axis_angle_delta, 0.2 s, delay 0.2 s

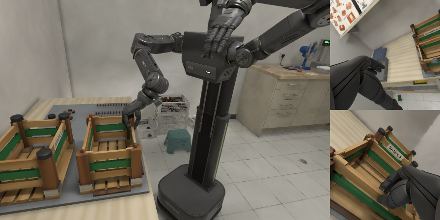R 593 33 182, 1 1 -100, 85 -53 1, 4, tips 13 28 104, 20 45 106, 5 45 105, -9 36 47, -18 35 43. L 491 289 499, 0 0 -100, -100 0 0, 81, tips 13 10 103, 18 -89 104, 3 -90 105, -11 -90 102, -24 -88 86. Base. Camera 978 571 570, -66 -62 -42, -71 71 7

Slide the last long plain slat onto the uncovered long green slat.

right position: 0.0 -0.1 -1.5; rotation: 0.40 -0.92 0.07 0.1; gripper: 0.6; thumb: 0.0 -0.1 0.0; index: 0.0 0.2 0.0; middle: 0.0 0.1 0.0; ring: 0.0 0.0 0.0; little: 0.0 0.0 0.0
left position: 0.0 0.0 0.0; rotation: 0.95 0.30 0.02 0.1
base: 0.0 0.0 0.0
